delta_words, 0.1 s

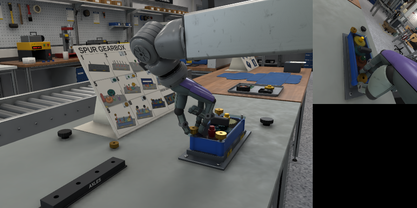R 84 213 587, -1 100 1, 93 1 37, 17, tips 14 32 122, 23 64 123, 6 63 122, -8 29 65, -17 31 57. Base. Camera 1137, -1 25 97, 100 2 0

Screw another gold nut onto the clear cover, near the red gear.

R up 1 away 2 tipnear 1 cw 23 tipright 1 close 15t503511496i499497499m500496498r500500499l500500501 B500500500
